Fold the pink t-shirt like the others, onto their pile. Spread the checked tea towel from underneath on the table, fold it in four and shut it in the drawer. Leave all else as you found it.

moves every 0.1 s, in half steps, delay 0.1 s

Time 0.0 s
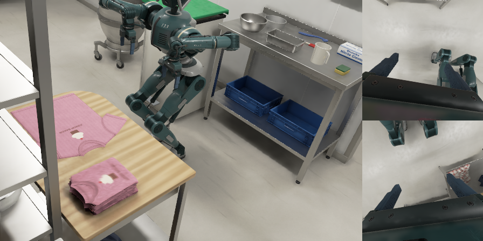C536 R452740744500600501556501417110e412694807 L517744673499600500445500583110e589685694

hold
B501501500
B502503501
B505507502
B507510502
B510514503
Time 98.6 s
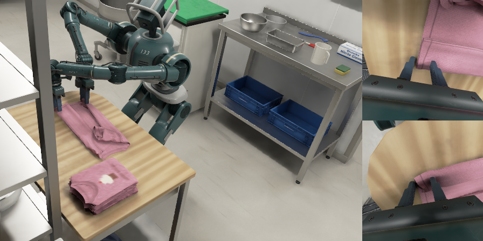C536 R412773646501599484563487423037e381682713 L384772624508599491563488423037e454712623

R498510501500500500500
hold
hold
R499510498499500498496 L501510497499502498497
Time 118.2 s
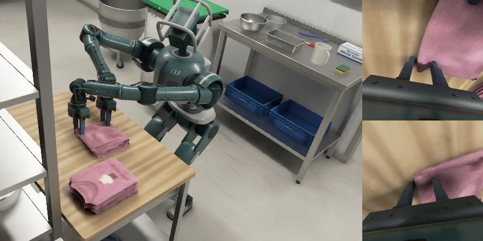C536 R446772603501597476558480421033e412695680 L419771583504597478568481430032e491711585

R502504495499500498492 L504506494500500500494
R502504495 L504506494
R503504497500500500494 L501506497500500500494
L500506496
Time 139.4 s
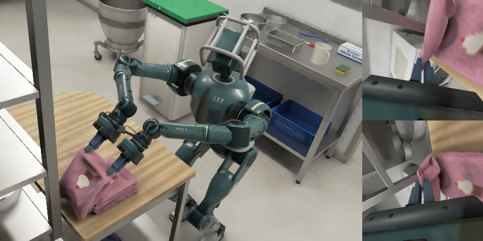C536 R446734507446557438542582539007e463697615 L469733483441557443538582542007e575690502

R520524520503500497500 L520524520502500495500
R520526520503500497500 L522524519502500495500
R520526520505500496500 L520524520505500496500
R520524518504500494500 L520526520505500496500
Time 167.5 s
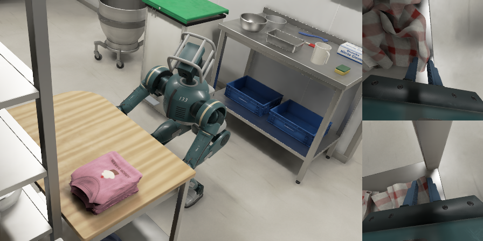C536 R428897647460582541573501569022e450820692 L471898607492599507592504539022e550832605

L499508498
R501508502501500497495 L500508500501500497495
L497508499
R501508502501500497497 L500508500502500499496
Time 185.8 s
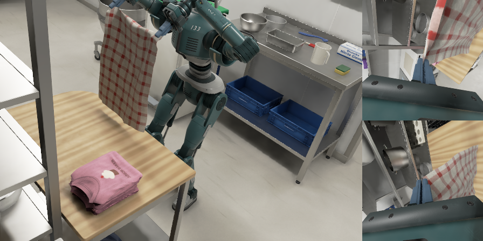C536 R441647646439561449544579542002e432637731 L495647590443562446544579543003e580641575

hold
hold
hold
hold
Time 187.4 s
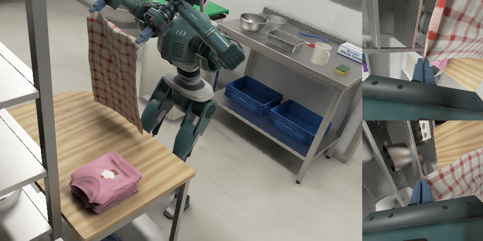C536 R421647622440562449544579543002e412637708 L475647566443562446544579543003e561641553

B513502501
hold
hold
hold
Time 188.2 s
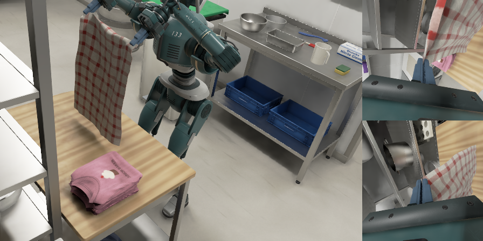C536 R419647620440561449544579543002e410637705 L473647564443562445544579543003e559641550

hold
hold
hold
hold
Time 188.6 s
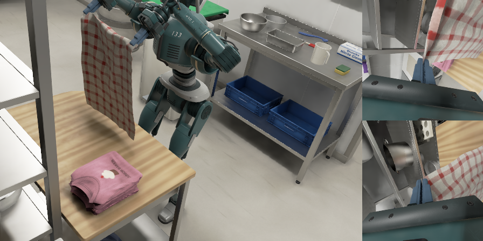C536 R419647619440561449544579543002e410637705 L473647564443562445544579543003e559641550

hold
hold
hold
hold
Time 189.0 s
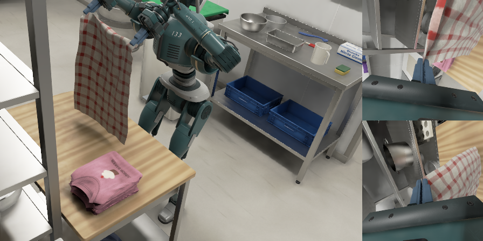C536 R419647619440561449544579543002e410637705 L473647564443562445544579543003e559641550

hold
hold
hold
hold
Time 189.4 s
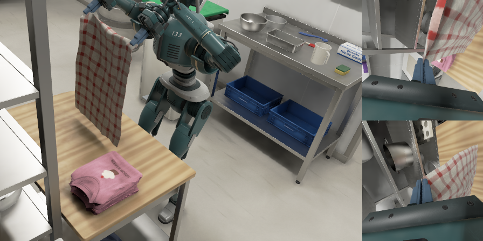C536 R419647619440561449544579543002e410637705 L473647564443562445544579543003e559641550

hold
hold
hold
hold
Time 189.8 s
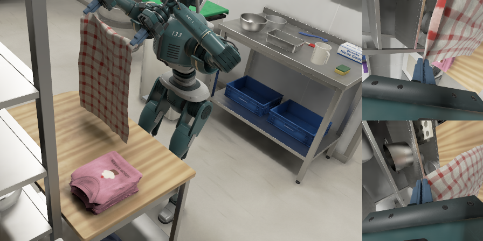C536 R419647619440561449544579543002e410637705 L473647564443562445544579543003e559641550

hold
hold
hold
hold
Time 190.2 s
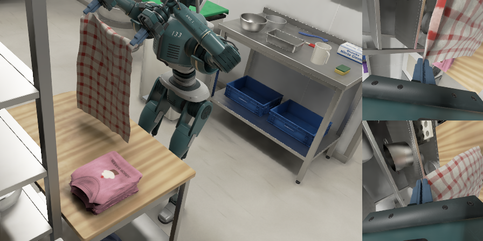C536 R419647619440561449544579543002e410637705 L473647564443562445544579543003e559641550

hold
hold
hold
hold
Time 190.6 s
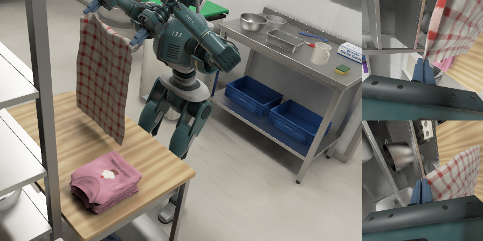C536 R419647619440561449544579543002e410637705 L473647564443562445544579543003e559641550

hold
hold
hold
hold
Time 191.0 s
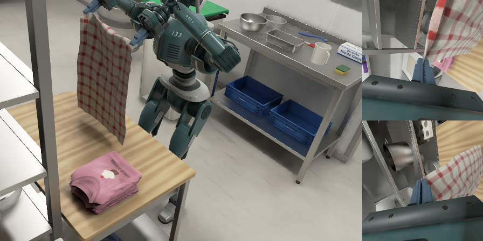C536 R419647619440561449544579543002e410637705 L473647564443562445544579543003e559641550

hold
hold
hold
R493500494 L493500494
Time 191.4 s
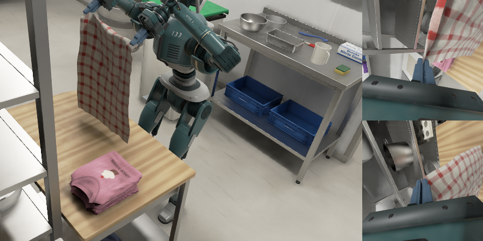C536 R419647619440561449544579543002e410637705 L473647564443562445544579543003e559641550

R484500487499500503500 L484500487499500503500
R474502478497500503500 L474502478497500503500
R469502473495500504500 L470502471495500504500
R465502470 L466502468
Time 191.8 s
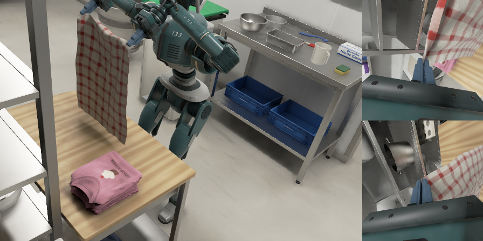C536 R415647615439559448543580541002e409638703 L468647560442560444543580541003e557643549

R465502470497500503500 L465500468497500503500
R465502470495500504500 L465500468496500506500
R465502470496500506500 L467502470
R465502470495500504500 L467502470495500504500
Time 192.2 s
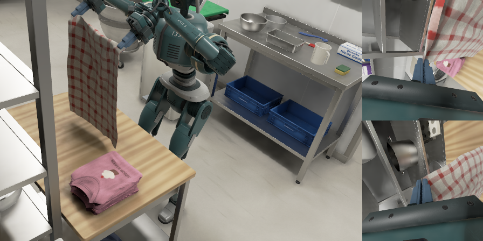C536 R407648609437557446541582540002e408641701 L461647553441557443541582540003e554645549

R465502470495502504500 L465502468495500504500
R465504470 L465502468496500506500
R467502470498500505500e500502489 L467502470e489502500
R467502470496500506500 L467502470497500503500
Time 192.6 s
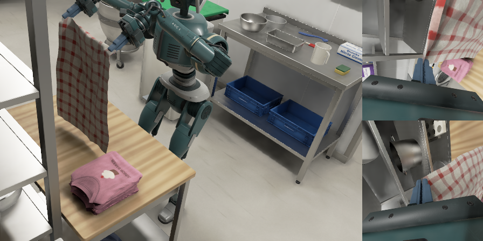C536 R400648602436554446539584538002e407642698 L454648546439554442539584538003e551646548

R467502470495500504500 L467500470495500504500
R465502470495500504500 L467504470495500504500
R465502470 L466502468496502506500
R467504470497500503500 L466502468
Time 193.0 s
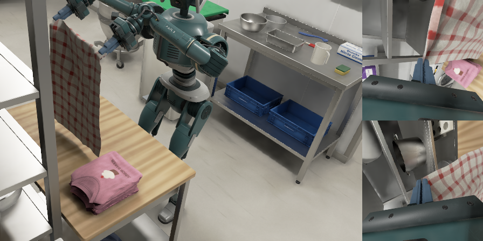C536 R393649596434551444537586535002e407644695 L447648540438551440537586535003e547647548

R467504470495500504500 L467502470497500503500
R467504470495500504500 L467502470495500504500
R465502470495500504500 L467504470496500506500
R466504468498500505500 L466504468496500506500
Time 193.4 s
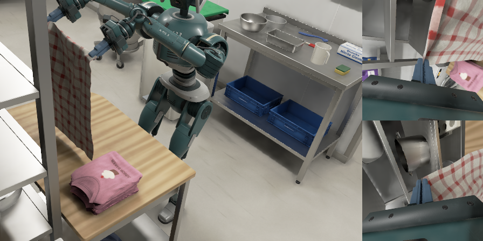C536 R386650589433548443535588533002e406646691 L440649533436548439534588533003e543649548

R466502468498500505500e502502482 L466502468
R467502470495500504500e502502482 L467502470497500503500
R468502471495500504500e502506482 L467502470495500504500
R467504470495500504500e502508478 L467504470496500506500
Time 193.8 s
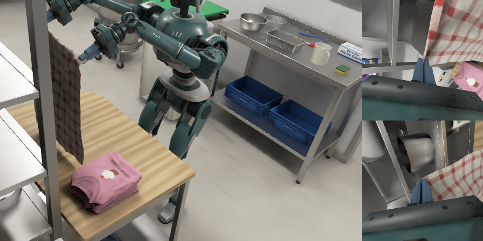C536 R379651583432544442532590531002e407647686 L433650526435544438532590531003e539651549

R466502468495500504500 L466504468496500506500
R466502468495500504500 L466504468495500504500
R467504470496500506500 L467504470495500504500
R467506470 L467502470496500506500e479500508
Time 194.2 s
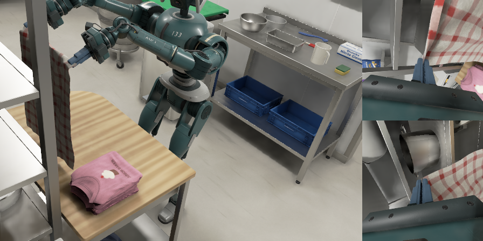C536 R372651576430540441529591528002e408649681 L426650519434541437530591528003e533653550

R467506470497500503500 L469504469
R467506470495500504500 L469504469497500503500
R467506470495500504500 L467508470495500504500
R467508470497500503500 L467510470
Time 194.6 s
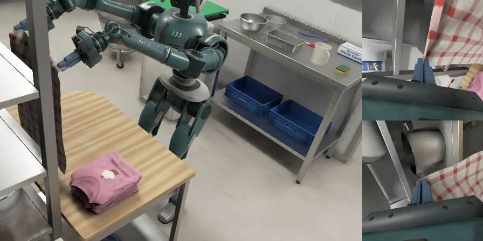C536 R365653569429537440527593526002e409651675 L419652513433537436527593526003e528653552

R470510471497500503500 L467512470497500503500
R470514473497500503500 L470516471498500505500
R471520475497500503500 L473520474
R477522479 L480518480
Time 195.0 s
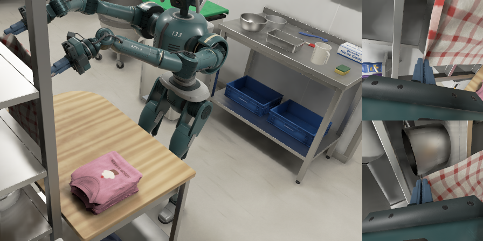C536 R358656563429535439525594524002e411654669 L412655507432535436525594524003e521656554

R486516486 L486514486498498501500
R493506494 L493508494
hold
hold
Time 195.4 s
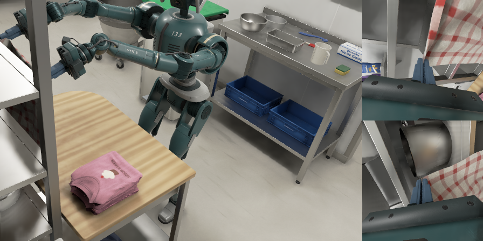C536 R356658561429535439525594524002e412655666 L410657505432534435525594524003e519657555

hold
hold
R500500500
R501502502 L500502500
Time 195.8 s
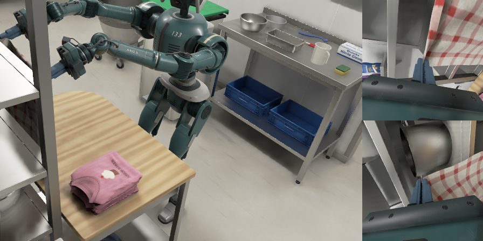C536 R356658561429535439525594524002e412655666 L410657505432534435525594524003e519657555

R503512501 L503512501
R503526503 L504526505
R507542508e488512519 L509542507
R513552512e485514527 L513552512
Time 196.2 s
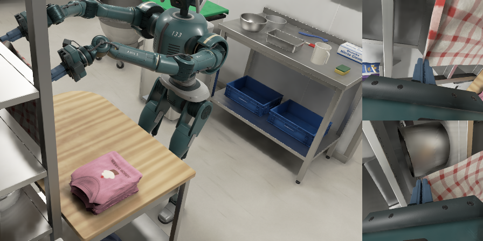C536 R357663562429534439525594524002e410657669 L411662506432534435525594524003e521660554

R517554517 L517556517502500499500
R520552520501500497500 L520552520
R524552523503500497500 L526552522503500497500
R526550524505500496500 L526550524503500497500e533512485
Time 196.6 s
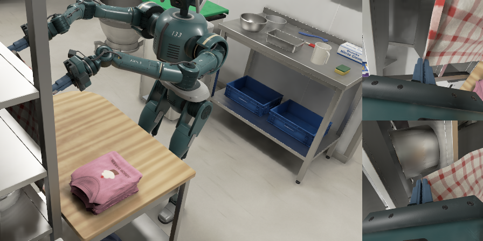C536 R362674566429536439526593525002e407661675 L416673510433536435526593525003e527665550

R529546525505500496500 L527546526505500496500e527510488
R530542527505500496500 L530542527504500494500
R530542529505500496500 L533542530504500494500
R530542529504500494500 L533542530504500494500
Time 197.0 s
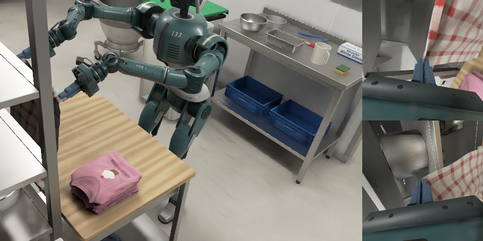C536 R368684572430540440529592528002e404664680 L422683516434540436529592527003e533667547

R533540530504500494500 L534540532506500493500
R534540532506500493500 L534540532506500493500
R535540532506500493500 L534540532506500493500
R534538532506500493500e495502521 L535538532506500493500
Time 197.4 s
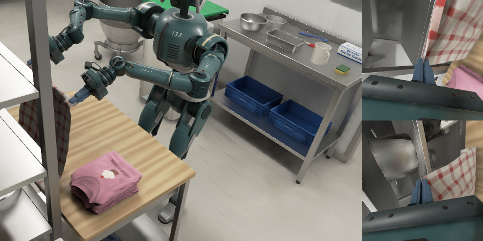C536 R375692579432545442533589531002e403667686 L429691522436545438532589531003e539670545

R534536532506500493500 L536536533506500493500
R536536533506500493500 L537536535506500493500
R536538533506500493500 L536536533506500493500e524502495
R534536532506500493500 L534536532506500493500
